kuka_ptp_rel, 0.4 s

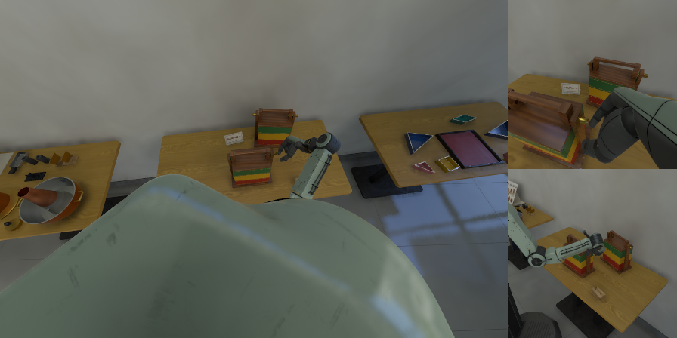R joints -12 17 95 39 -100 -13, 510 255 991, -49 24 -84, 65 74 -17, 14, tips 19 33 148, 20 80 150, 8 52 89, -13 48 80. Torso joints 768. Head 43 63. Camera 77 43 1728, 34 31 -89, 68 -73 0

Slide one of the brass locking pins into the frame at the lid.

PTP_REL {A1 -0.62, A2 -0.70, A3 1.25, A4 -0.09, A5 -0.06, A6 0.81}
GRIP(14.0)
